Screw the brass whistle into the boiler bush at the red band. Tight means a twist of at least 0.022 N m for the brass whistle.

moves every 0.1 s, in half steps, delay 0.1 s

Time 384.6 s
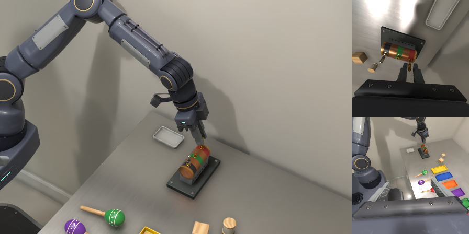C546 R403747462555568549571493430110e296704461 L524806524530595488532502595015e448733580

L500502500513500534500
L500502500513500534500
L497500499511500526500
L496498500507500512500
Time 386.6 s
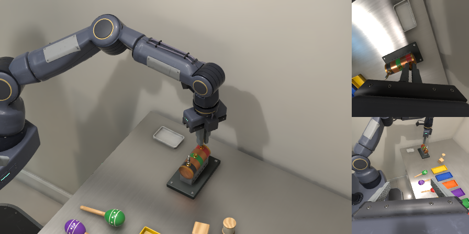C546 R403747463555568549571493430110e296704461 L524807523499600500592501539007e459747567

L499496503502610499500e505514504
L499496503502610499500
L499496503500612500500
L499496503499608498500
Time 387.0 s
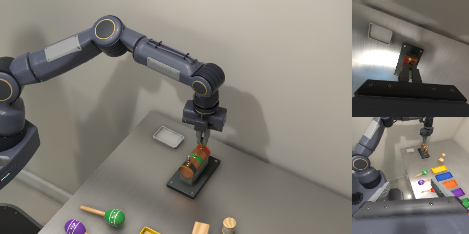C546 R403747462555568549571493430110e296704461 L524807523500600500591500460007e460749568

L499496503499608498500
L499496503500610500500e505514502
L499496503500610500500
L499496503499610498500
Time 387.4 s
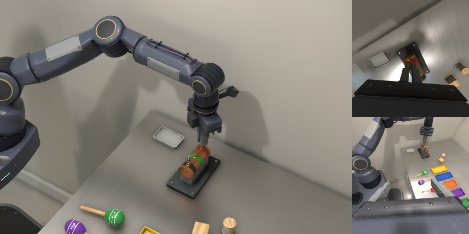C546 R402747462555568549571493430110e296704461 L524807523500600500534500406007e461751569

L499498503499608498500
L499498503500586500508e504512500
L499496503500542500500
hold
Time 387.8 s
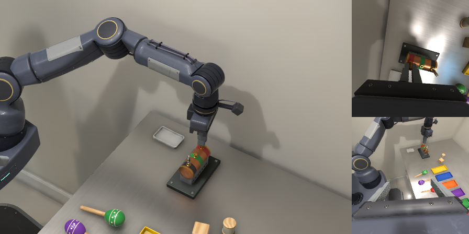C546 R402747462555568549571493430110e296705461 L524807523500600500461500408007e461753570

hold
hold
L497498499500500500500
L497500499500476500500
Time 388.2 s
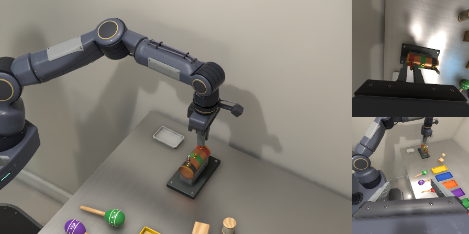C546 R403747463555568549571493430110e296705461 L524806524500600500456500410015e461753570

L497500499500434500500
L497498499500406500500
L497496499500396500500e500496496
L498496501502396499500
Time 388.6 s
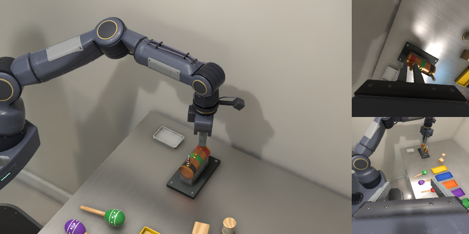C546 R403747463555568549571493430110e296705461 L524807523500600500496500400015e461752570

L498498501502394499500
L497498499500394500500
L497498499500396500500e498496496
L498498501500394500500
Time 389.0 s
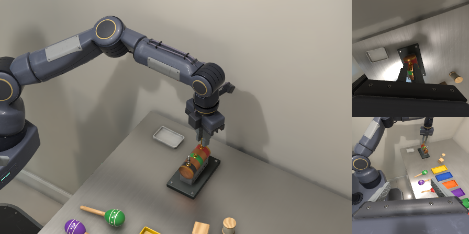C546 R402747462555568549571493430110e296704461 L524806523500600500568500426015e460750569

L498498501500394500500
L498498501500394500500
L497498499500394500500e497496495
L497496499500394500500
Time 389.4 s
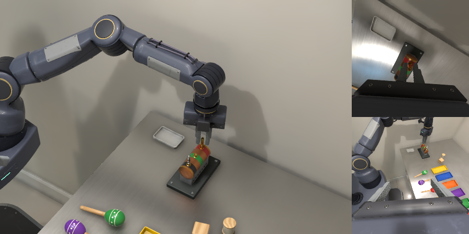C546 R402747463555568549571493430110e296704461 L524807523500600500600500495015e460748568

L496496500500396500500
L496498500500394500500
L498500501500394500500e497496495
L498498501500396500500
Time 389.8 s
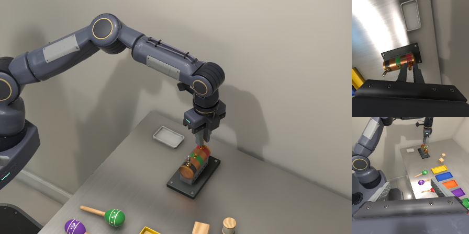C546 R402747463555568549571493430110e296704461 L524807523500600500573500568015e459746567

L498498501500398500500
L497496499500396500500
L497496499500394500500e499494494
L498498501500394500500
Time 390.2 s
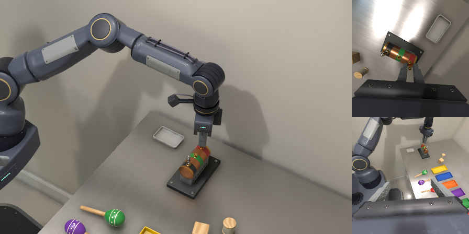C546 R403747463555568549571493430110e296705461 L524807523500600500504500600015e458744565

L498500501500394500500
L497498499500396500500
L496496500500394500500e496494493
L496498502500394500500
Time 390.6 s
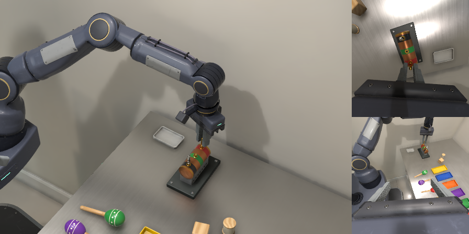C546 R403747463555568549571493430110e296704461 L524807523500600500432500573015e457742563

L498498501500394500500
L497496499500396500500
L498498501502394499500e498496492
L498498501502418499500
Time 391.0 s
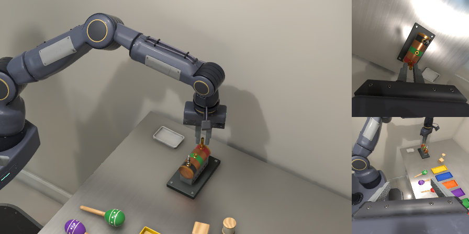C546 R403747462555568549571493430110e296704461 L524806523500600500400500503015e456740561

L497500499500462500500
L497498499499490498500
hold
hold
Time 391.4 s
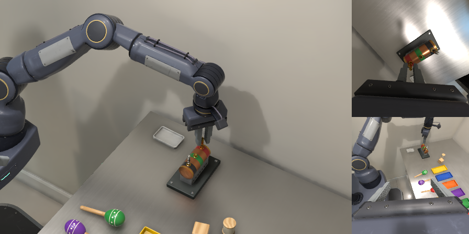C546 R403747462555568549571493430110e296704461 L524807523500600500406500466015e456740561

L498498501500502500492
hold
hold
hold
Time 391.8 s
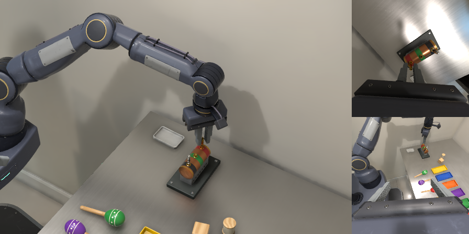C546 R402747463555568549571493430110e296704461 L524806523500600500406500467015e456740561

hold
hold
L499498503500500500497
hold
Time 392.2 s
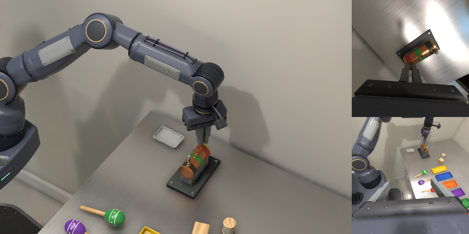C546 R402747462555568549571493430110e296704461 L524806523500600500406500467007e456740561

L499498503500522500500
L498498501500564500500
L498498501500594500500
L498498501500604500500
